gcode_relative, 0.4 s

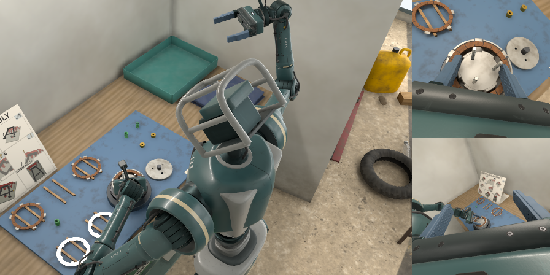R 316 -371 1458, 56 80 -21, 82 -58 -3, 110. L 420 6 942, 55 -51 -66, -68 -73 0, 70. Base. Camera -285 737 2233, 34 -61 -72, -82 -56 9

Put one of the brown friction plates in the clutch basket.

T2 G91 G1 X0.6 Y-0.2 Z-2.3 A0.0 B0.0 C0.0 S63.0
